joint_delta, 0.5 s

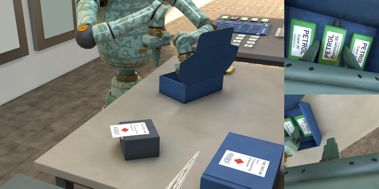R joints 67 36 -58 111 127 -142 122, 446 -168 167, 0 0 -100, -3 -100 0, 0. L joints 61 16 -81 96 69 -105 110, 477 21 24, 34 -1 -94, -1 -100 1, 62. Torso joints 328. Base. Camera 1435 -1025 589, -72 57 -40, 62 78 0

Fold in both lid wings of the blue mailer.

R605386489094520494239501 L592569558605722364561489 B500500500
